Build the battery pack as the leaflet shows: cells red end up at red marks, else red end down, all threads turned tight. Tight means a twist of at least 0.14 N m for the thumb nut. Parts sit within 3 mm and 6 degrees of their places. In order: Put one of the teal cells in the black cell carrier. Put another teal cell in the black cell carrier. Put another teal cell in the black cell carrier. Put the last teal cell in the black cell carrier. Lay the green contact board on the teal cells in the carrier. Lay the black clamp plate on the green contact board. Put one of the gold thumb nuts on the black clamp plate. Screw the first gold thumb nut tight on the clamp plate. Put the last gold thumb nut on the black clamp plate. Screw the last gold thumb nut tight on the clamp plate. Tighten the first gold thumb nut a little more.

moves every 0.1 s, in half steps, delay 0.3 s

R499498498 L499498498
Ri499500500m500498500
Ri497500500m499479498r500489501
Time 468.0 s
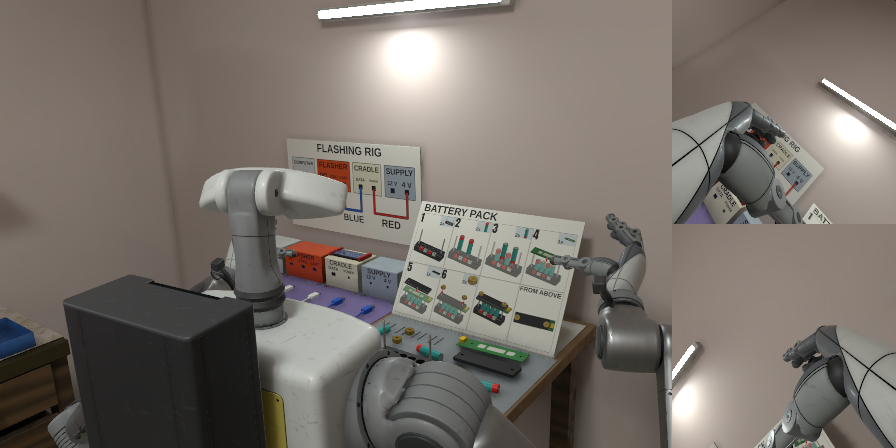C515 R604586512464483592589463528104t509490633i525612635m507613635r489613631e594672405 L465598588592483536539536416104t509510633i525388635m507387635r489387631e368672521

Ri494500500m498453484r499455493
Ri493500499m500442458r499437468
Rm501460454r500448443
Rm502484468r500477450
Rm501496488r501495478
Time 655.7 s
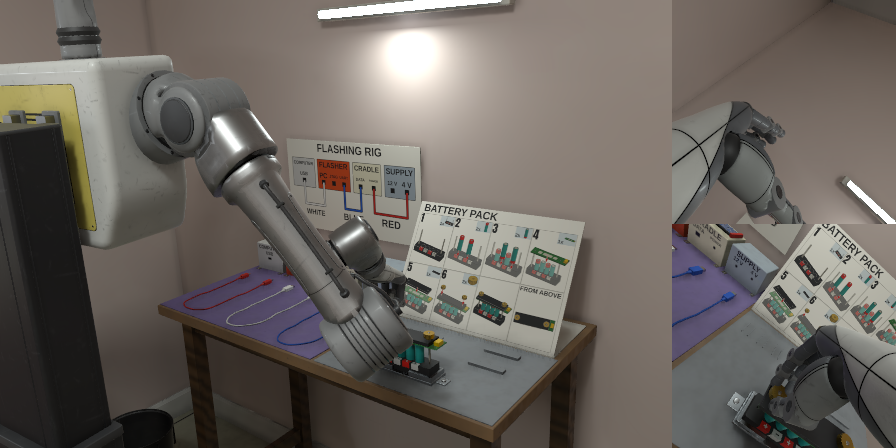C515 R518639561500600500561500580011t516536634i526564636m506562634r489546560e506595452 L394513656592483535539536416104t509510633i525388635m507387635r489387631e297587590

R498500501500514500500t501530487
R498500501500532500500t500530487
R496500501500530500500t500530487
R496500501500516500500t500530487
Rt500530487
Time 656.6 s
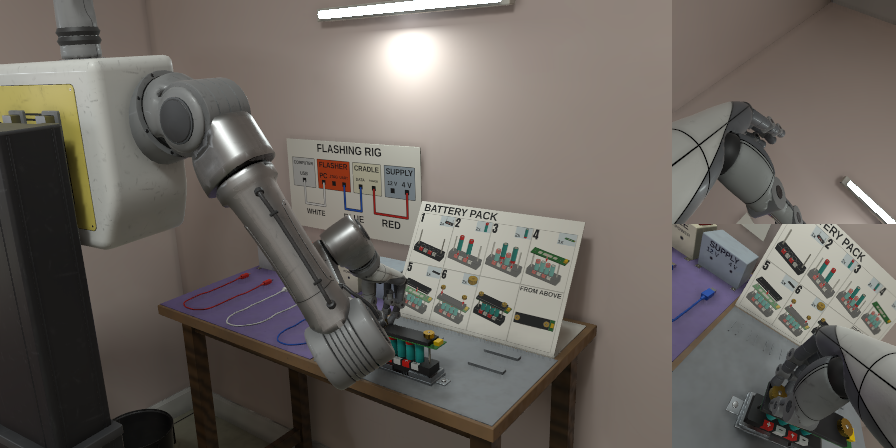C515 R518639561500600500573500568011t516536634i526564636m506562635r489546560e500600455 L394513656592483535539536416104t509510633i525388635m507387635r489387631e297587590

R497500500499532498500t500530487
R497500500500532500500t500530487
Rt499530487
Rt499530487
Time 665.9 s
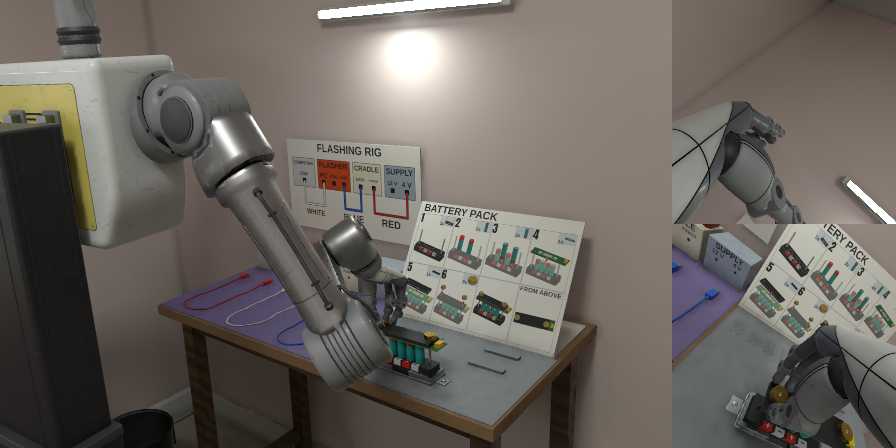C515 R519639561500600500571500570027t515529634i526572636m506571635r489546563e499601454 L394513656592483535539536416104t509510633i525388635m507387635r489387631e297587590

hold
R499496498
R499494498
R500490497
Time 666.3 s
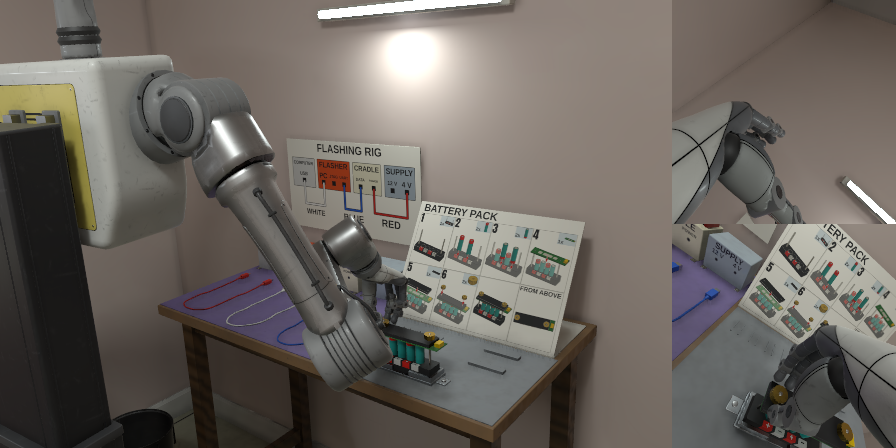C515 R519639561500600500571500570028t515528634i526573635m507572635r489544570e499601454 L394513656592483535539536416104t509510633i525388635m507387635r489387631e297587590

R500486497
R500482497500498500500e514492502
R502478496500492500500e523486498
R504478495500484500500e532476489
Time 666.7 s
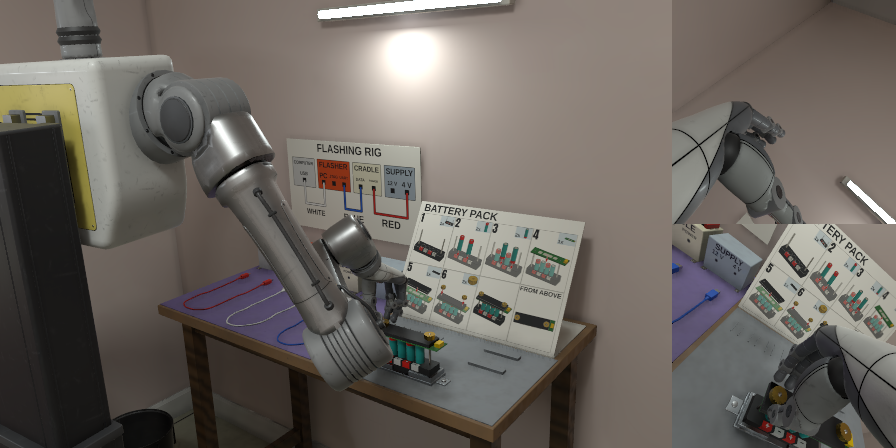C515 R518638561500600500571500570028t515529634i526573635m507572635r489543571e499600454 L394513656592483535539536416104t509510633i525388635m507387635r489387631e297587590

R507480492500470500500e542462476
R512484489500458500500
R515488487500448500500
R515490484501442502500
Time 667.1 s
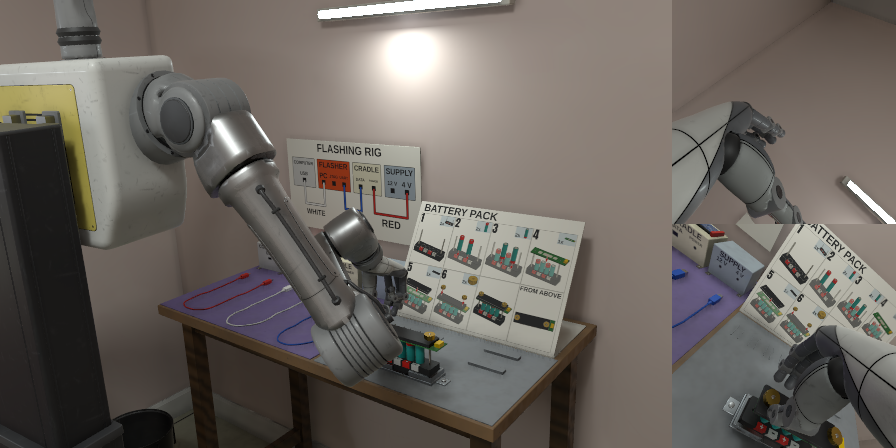C515 R519634560500600500567500574028t515529634i526573635m507572635r489543571e503598453 L394513656592483535539536415104t509510633i525388635m507387635r489387631e297587590

R515492484501438502500
R515492484501438502500
R517494485501438502500
R517494485500438503500
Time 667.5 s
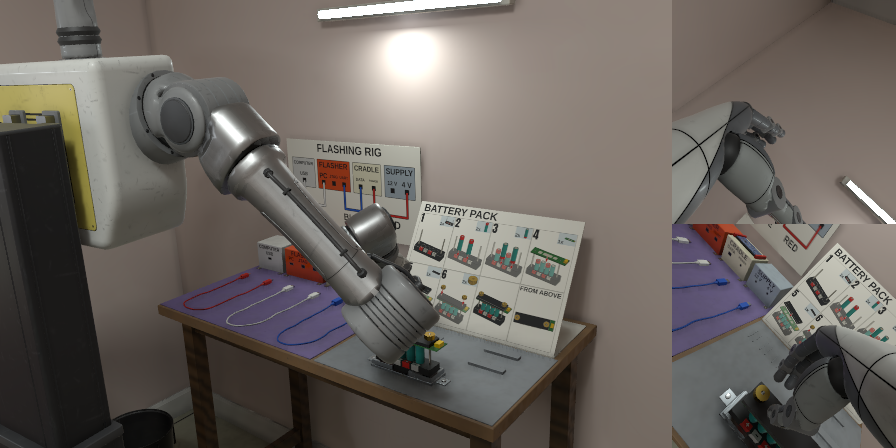C515 R522632558501600500536500593028t515529634i526573635m507572635r489543571e516584446 L394513656592483535539536416104t509510633i525388635m507387635r489387631e297587590

R517494485500438503500
R518494484501440502500
R518496484501440502500
R518496484498440501500e538436544
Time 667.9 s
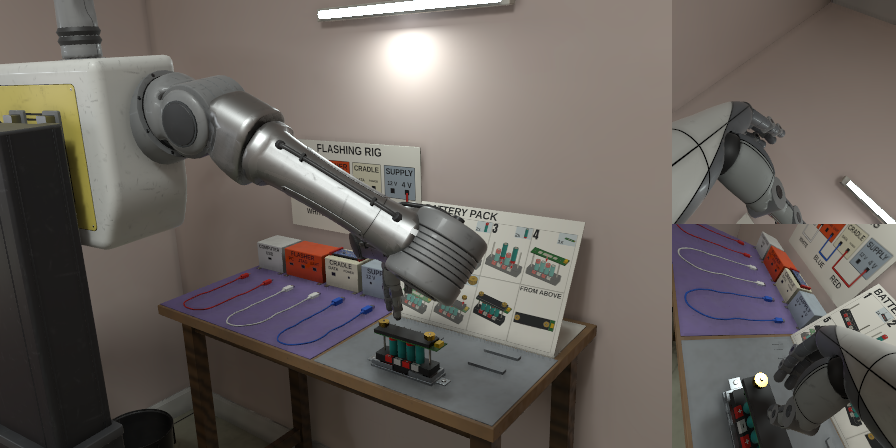C515 R525631555501600500491500600028t515529634i526573635m507572635r489543571e531563444 L394513656592483535539536416104t509510633i525388635m507387635r489387631e297587590

R517496485498440501500e525466544
R512496486500438503500e516490543
R512496486500438503500
R513496488498436501500
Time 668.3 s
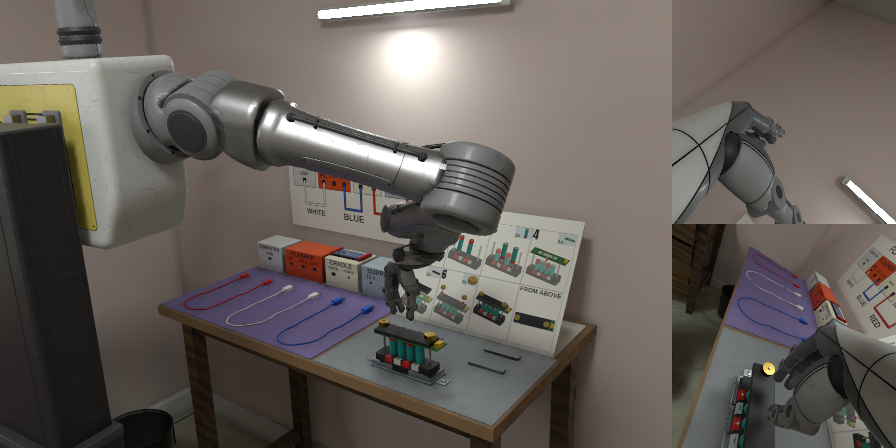C515 R529631552501600500450501587028t515529634i526573635m507572635r489543571e541545451 L394513656592483535539536416104t509510633i525388635m507387635r489387631e297587590

R513498488498436501500
R515500487498438501500
R515500487498438501500
R513502488497438500500
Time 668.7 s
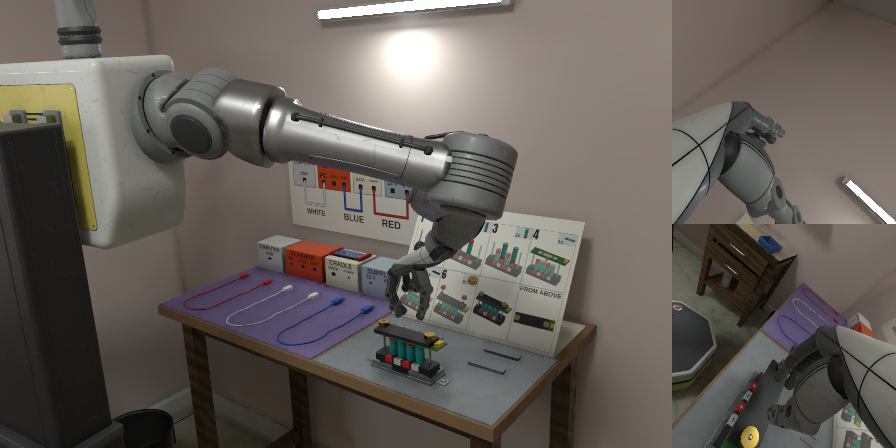C515 R532630550501600501417500556028t515529634i526573635m507572635r489543571e544544459 L394513656592483535539536416104t509510633i525388635m507387635r489387631e297587590

R514502485497438500500
R514502485497438500500
R515504487497438500500
R513506488497440500500
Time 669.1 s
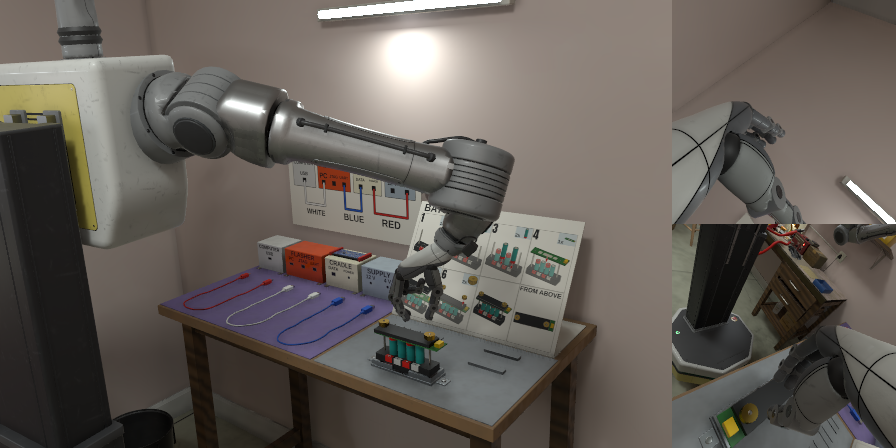C515 R535631547500600501401500514028t515529634i526573635m507572635r489543571e545547468 L394513656592483535539536416104t509510633i525388635m507387635r489387631e297587590

R512508489497444500500
R510508490499452498500e502502536
R506510491499464498500
R505508494499476498500
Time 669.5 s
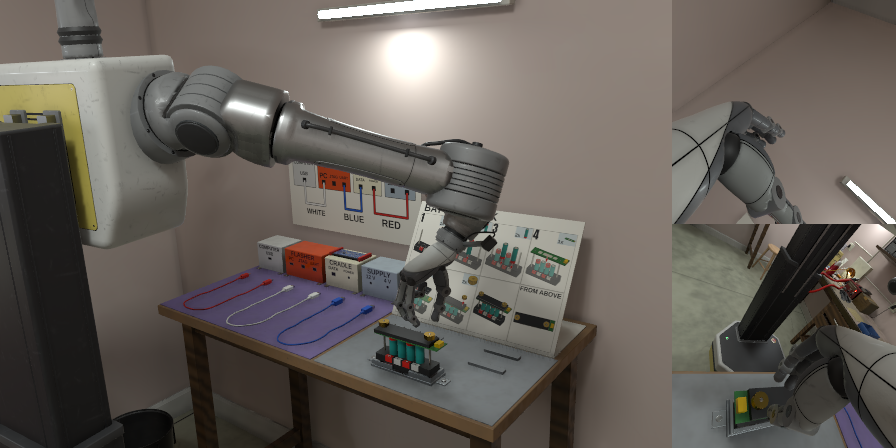C515 R538632544499600501404500471028t515529634i526573635m507572635r489543571e545549476 L394513656592483535539536416104t509510633i525388635m507387635r489387631e297587590

hold
hold
hold
hold
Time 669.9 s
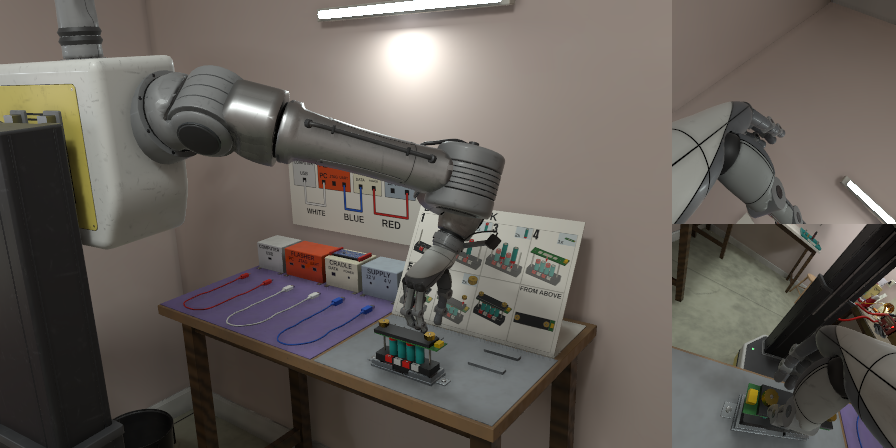C515 R540634543500600500416500446028t515529634i526573635m507572635r489543571e545550481 L394513656592483535539536416104t509510633i525388635m507387635r489387631e297587590

hold
R497500500
hold
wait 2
R498506497
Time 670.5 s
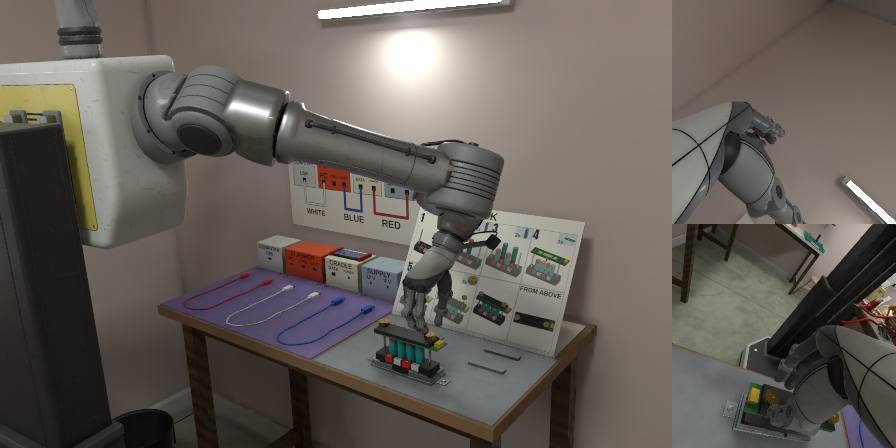C515 R540634543500600500417500445028t515529634i526573635m507572635r489543571e545550482 L394513656592483535539536416104t509510633i525388635m507387635r489387631e297587590

R498516497500498500500
R498520497
R498518497
R498510497
hold
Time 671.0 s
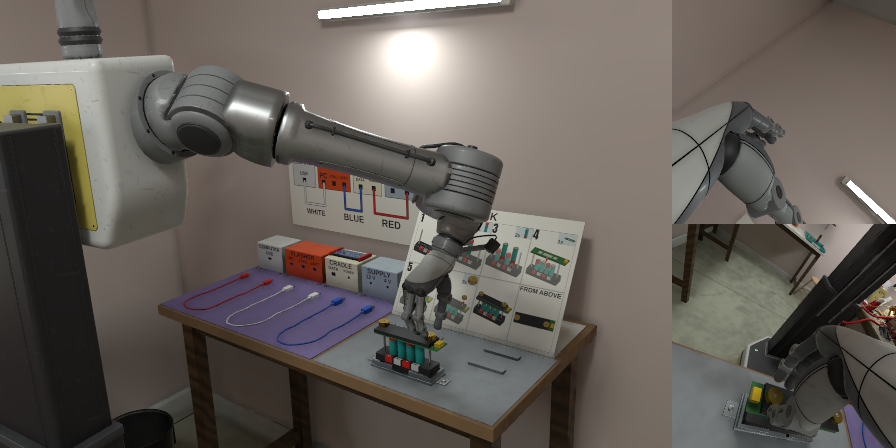C515 R540637543500600500417500444028t515529634i526573635m507572635r489543571e545551482 L394513656592483535539536416104t509510633i525388635m507387635r489387631e297587590

hold
Rt500502500i500499500m500499500
Rt501505500i500495500m500496500
R499500498500502500500m500496500
Rt501505500i500495500m500496500
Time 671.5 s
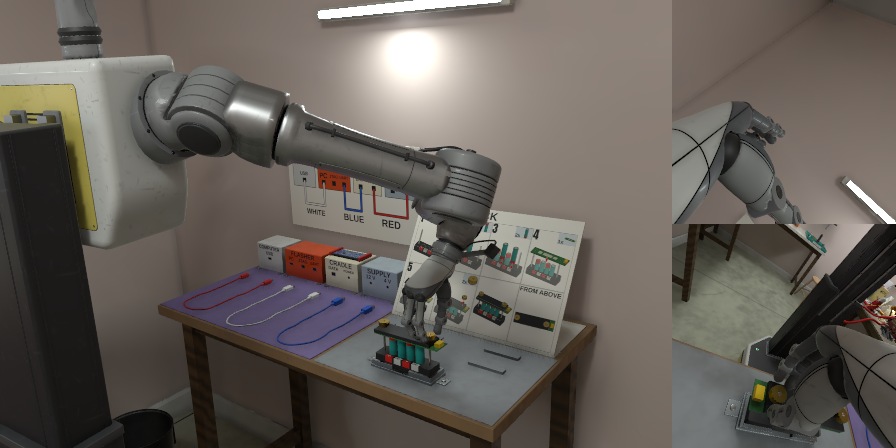C515 R540639542500600500417500444028t515529634i526573635m507572635r489543571e544553483 L394513656592483535539536416104t509510633i525388635m507387635r489387631e297587590

Rt501504500i500495500m500496500
R500498497t500499500i500495500m500496500
R500498497502502499500t500499500i500499500m500495500
Rt501507498i499497499m500498499
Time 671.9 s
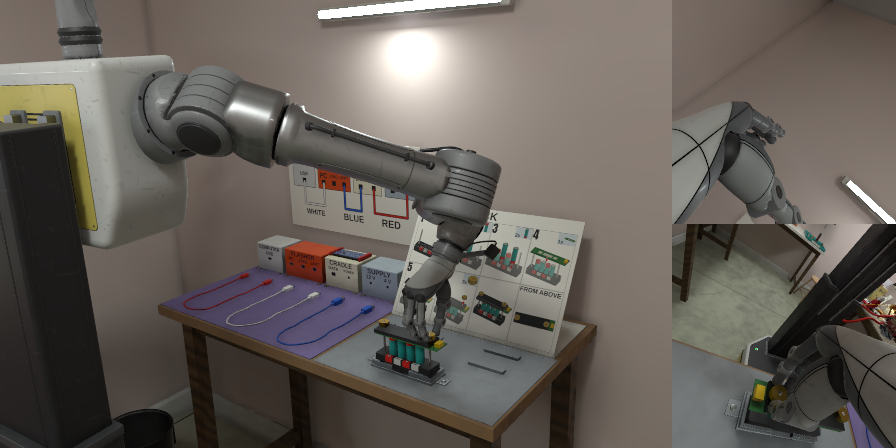C515 R540639542500600500417500445018t516534634i526567635m507568635r489543571e544553483 L394513656592483535539536416104t509510633i525388635m507387635r489387631e297587590

R499498498500504500500t502520494i498492497m500494497r500500498
R499498498500508500500t503525491i498489496m499492495r500500497
R499498498500514500500t502523492m499491496r500500497
R499498498500520500500t502522492i498489496r500500497
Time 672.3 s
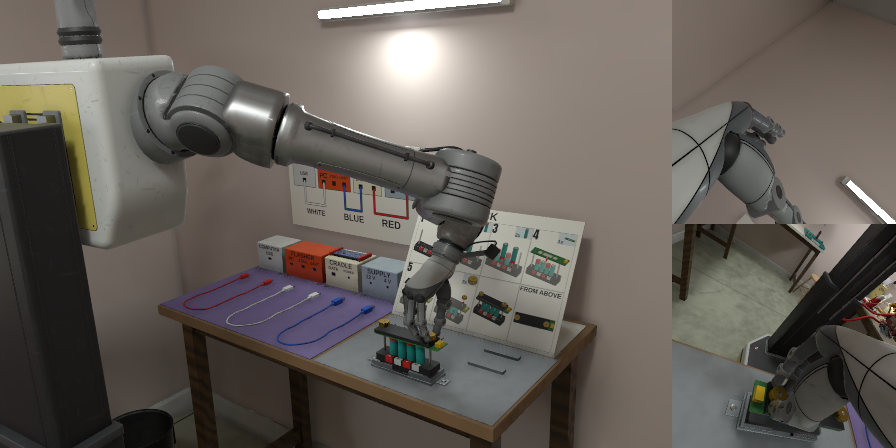C515 R540639542500600500416500446015t516534634i525565636m507565635r489543571e544553482 L394513656592483535539536416104t509510633i525388635m507387635r489387631e297587590

R499498498500532500500t502523492i498488496m500491496r500500497
R499498498500544500500t502526490i498486495m500490495r500500497
R498498497502560499500t503527489m500489495r500501497
R498498497502572499500t503529488i496484494m500488495r500501497
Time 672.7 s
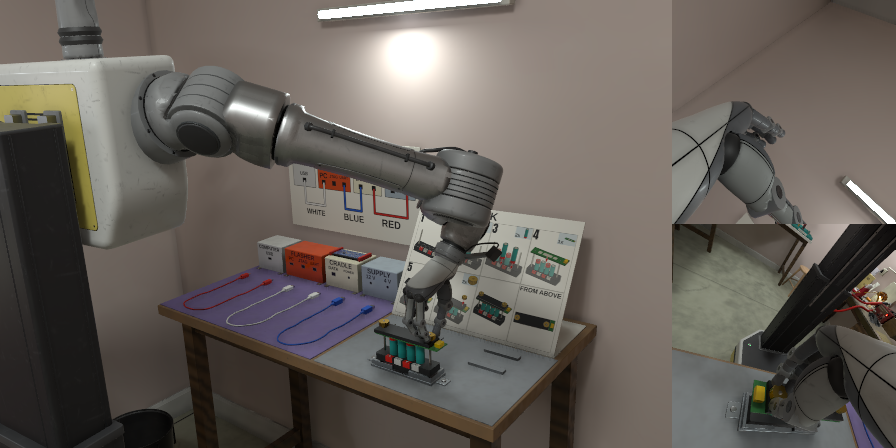C515 R540639542500600500410500456013t516536634i526565635m506564634r489543567e544553481 L394513656592483535539536416104t509510633i525388635m507387635r489387631e297587590

R499498496503578500500t503529488r500501497
R499498496503580500500t503529488e495482436
R499500498503582500500t503529488r500501498
R499500498503582500500t503529488
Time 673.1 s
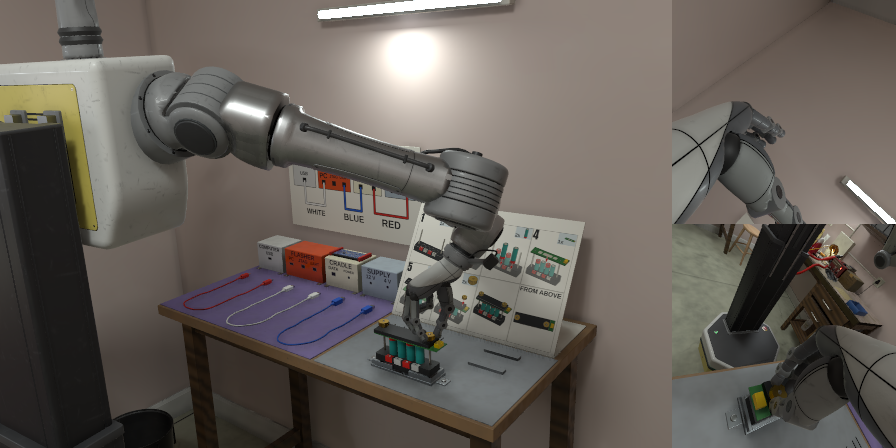C515 R540639542501600499400501500012t516537634i526565636m507564634r489544563e544552472 L394513656592483535539536416104t509510633i525388635m507387635r489387631e297587590

R498498497503582500500t503530488m499489495r499502499
R498498497502580499500t503530488
R498500497502580499500t503529488e492468452
R498500497502580499500t502529487i497483493e487478452
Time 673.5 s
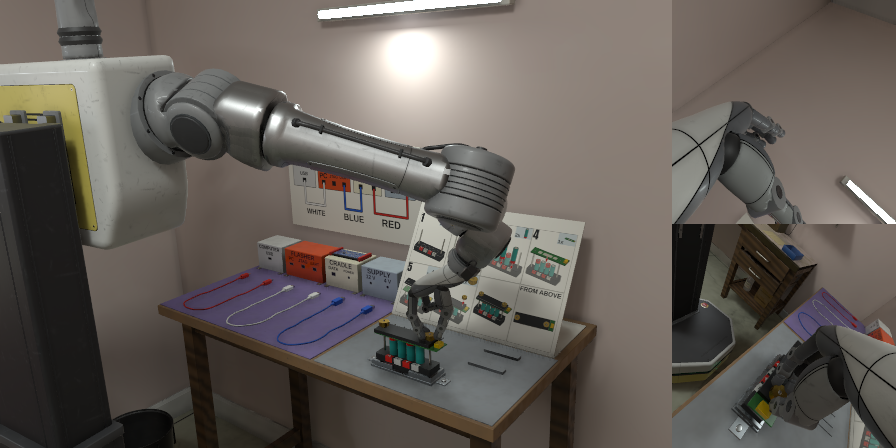C515 R540639542500600500417500556012t516536634i526565636m507563634r489545560e542548459 L394513656592483535539536416104t509510633i525388635m507387635r489387631e297587590

R496500498502580499500t502529487e468522439
R493500500504580499500t502529487
R493500500504580499500t502529488e426604430
R494498502503578498500t502529488
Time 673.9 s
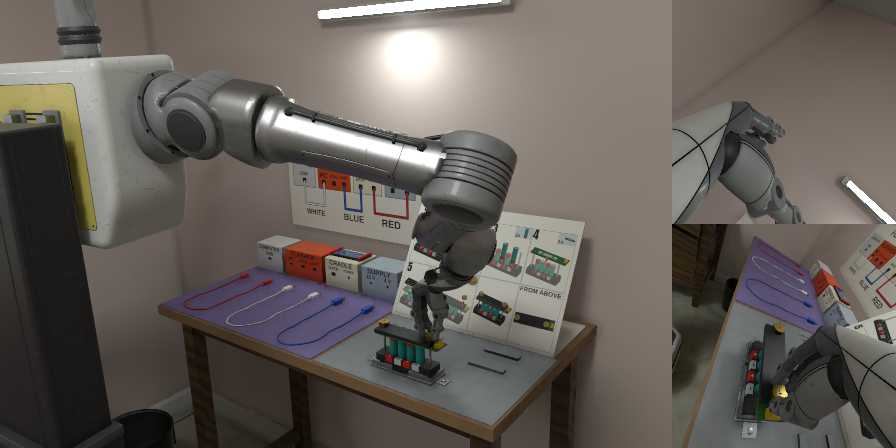C515 R540639542500600498461502592011t516537634i526565636m506564634r488547560e540542448 L394513656592483535539536416104t509510633i525388635m507387635r489387631e297587590

R497498500502564496500t502530487i497485494
R500498500502544496500t502530487i497487495m500487494
R500498500500524497500t502529488m500486493
Rt502529488
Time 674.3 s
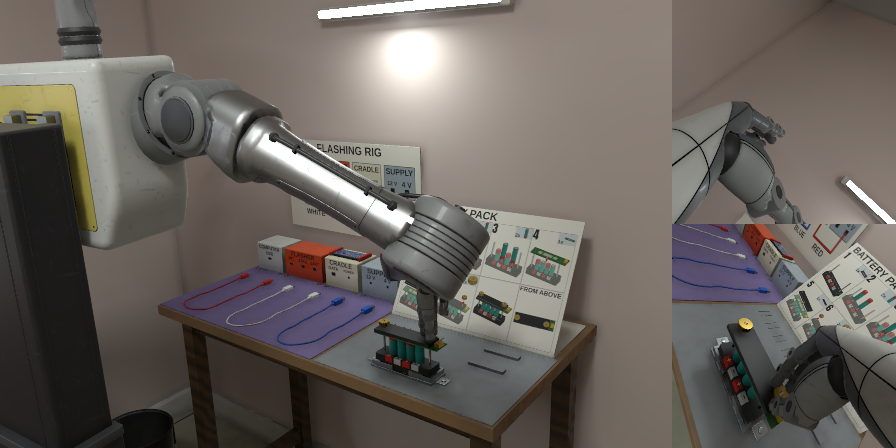C515 R540639542499600500516501599011t516537634i526563635m506565635r488547560e527560435 L394513656592483535539537416104t509510633i525388635m507387635r489387631e297587590

Rt502529488
Rt502529488
R499500498502504499500t502529488
R499500498502520499500t502529488
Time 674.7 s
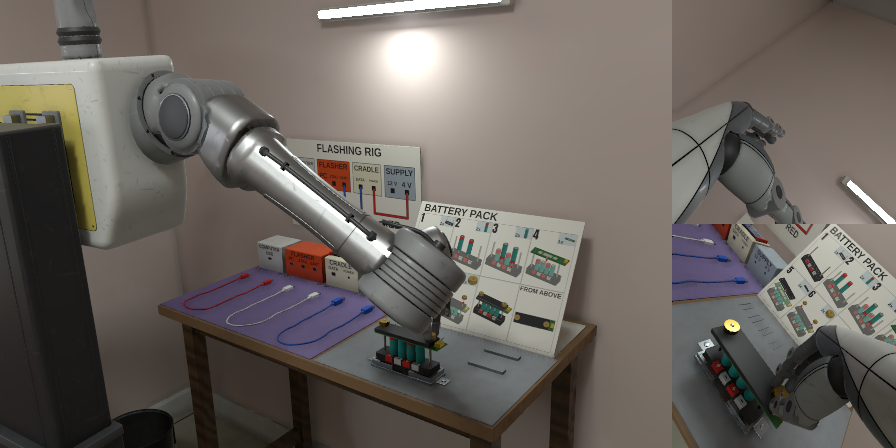C515 R540639542500600500530500595011t516537634i526563635m507566635r488547560e520570433 L394513656592483535539536416104t509510633i525388635m507387635r489387631e297587590

R499500498500534500500t502529488
R499500498500528500500t502529488
Rt502529488
R499500498t502529488
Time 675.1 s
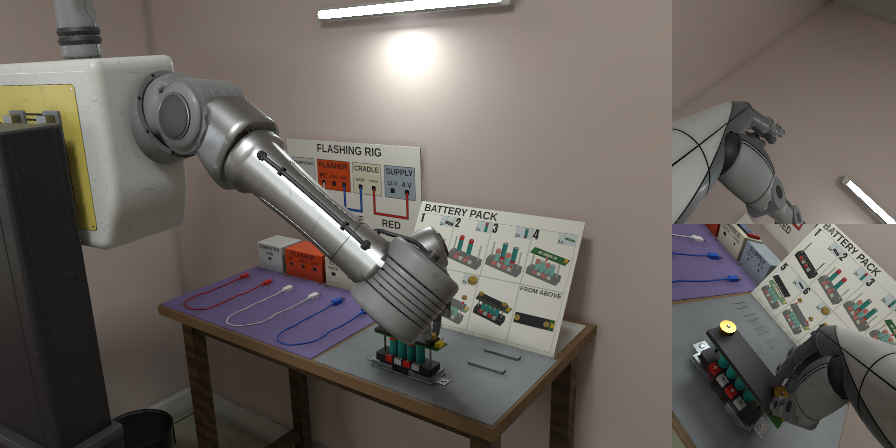C515 R540639542500600501538500592012t516537634i526563635m507565635r488547560e517572432 L394513656592483535539536416104t509510633i525388635m507387635r489387631e297587590

Rt502529488
R499500498500504500500t502529488
R499500498500520500500t502529488
R499500498500534500500t502529488
R499498498500528500500t502529488
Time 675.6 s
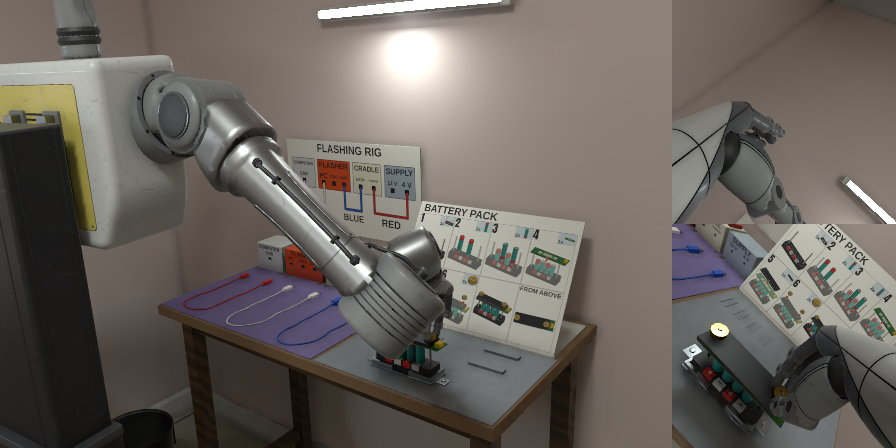C515 R540639542500600500546500589012t516537634i526563635m507565635r488547560e513577433 L394513656592483535539536416104t509510633i525388635m507387635r489387631e297587590

Rt502529488
Rt502529488
Rt502529488
R500500500500504500500t501529488
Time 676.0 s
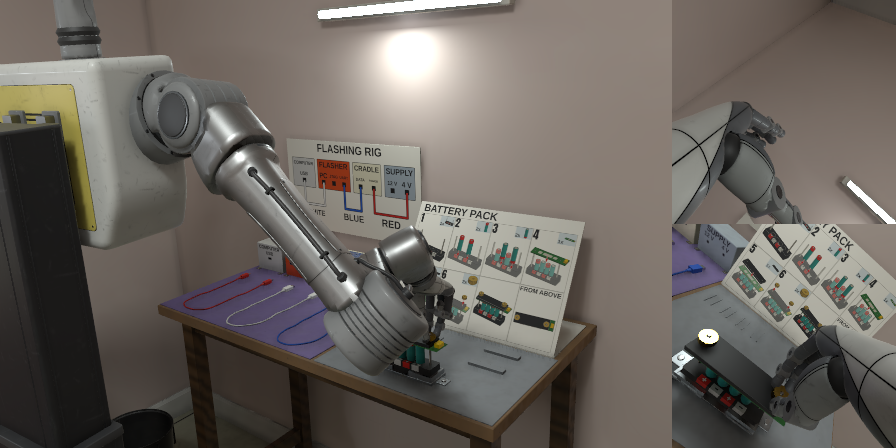C515 R540639542500600501560500580012t516537634i526563635m507565635r488547560e508584434 L394513656592483535539536416104t509510633i525388635m507387635r489387631e297587590

R500500500500520500500t501529488
R499500498500536500500t501529488
R499498498499528498500t501529488
R499498498499512498500t501529488
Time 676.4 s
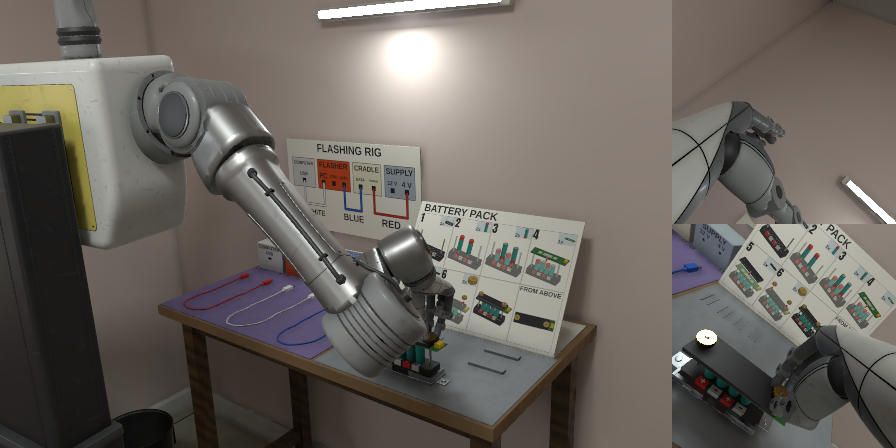C515 R540639542500600500561500579012t516537634i526563635m507565635r488547560e508584434 L394513656592483535539536416104t509510633i525388635m507387635r489387631e297587590

Rt501529488
R499500498t501529488
Rt501529488
Rt501529488
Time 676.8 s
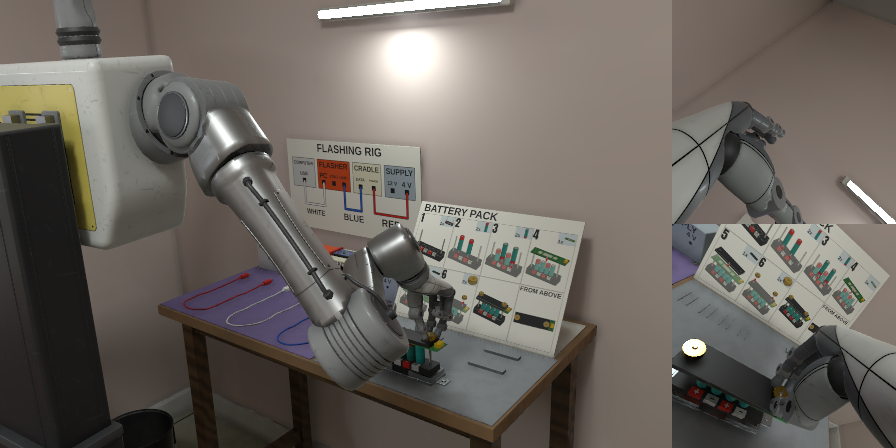C515 R540639542500600500573500568012t516536634i526563635m507565635r488547560e503590437 L394513656592483535539536416104t509510633i525388635m507387635r489387631e297587590

R499500498500512500500t501529488
R500498500500530500500t501529488
R500498500502534499500t501529488
Rt501529488
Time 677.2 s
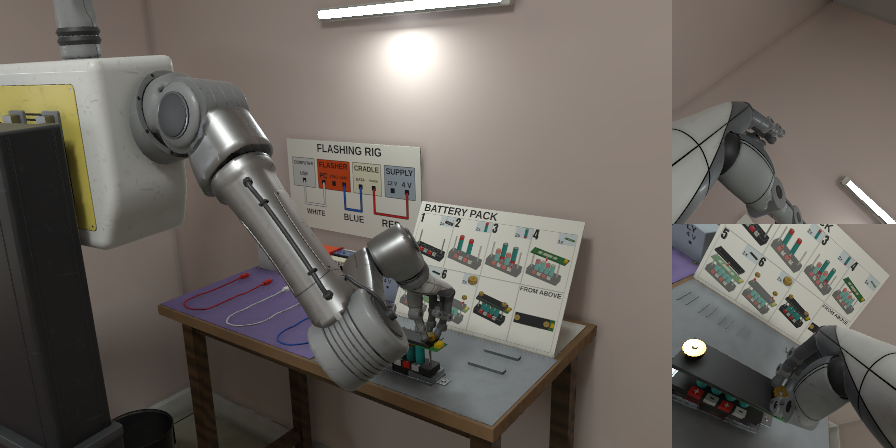C515 R540639542500600500574500568012t516536634i526563635m507565635r488547560e503590438 L394513656592483535539536416104t509510633i525388635m507387635r489387631e297587590

R499500498500506500500t501529488
Rt501529488
Rt501529488
R499498498500512500500t501529488
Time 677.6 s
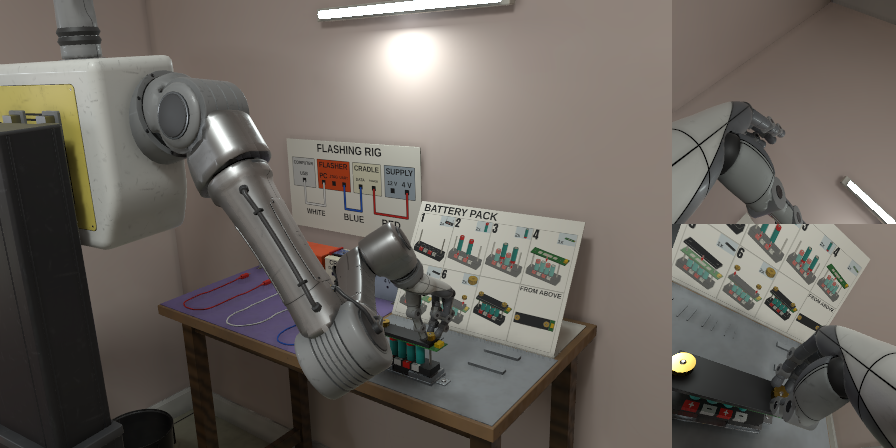C515 R540639542501600500584499555012t516536634i526563635m507566635r488547560e498596441 L394513656592483535539536416104t509510633i525388635m507387635r489387631e297587590

R499498498500530500500t501529488
R500498500500534500500t501529488
R499498498500520500500t501529488
Rt501529488m499485493
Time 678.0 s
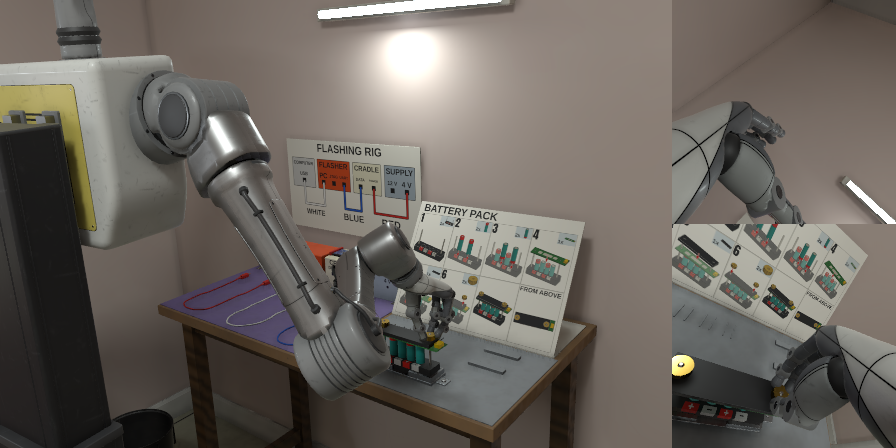C515 R540639542500600500587500550012t516536634i526563635m507566635r488547560e497597442 L394513656592483535539536416104t509510633i525388635m507387635r489387631e297587590

Rt501529487i497488495
Rt501529487
R500500497500512500500t501529487e499506513
R500498497500530500500t501529488
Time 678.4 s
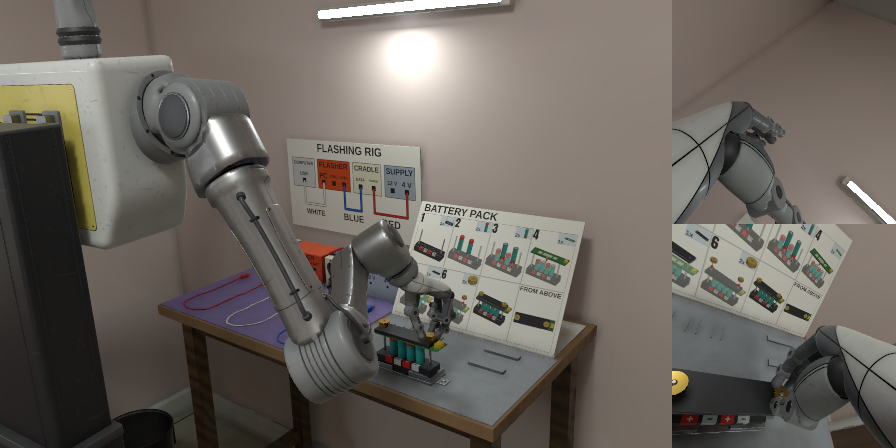C515 R539639542500600500592500539012t516537634i526563635m507566635r488547560e494601446 L394513656592483535539536416104t509510633i525388635m507387635r489387631e297587590

R500498497500532500500t501528488m499484492
R499500498500518500500t501528488i498489496m499483492
Rt500528488
Rt500528489i498491497
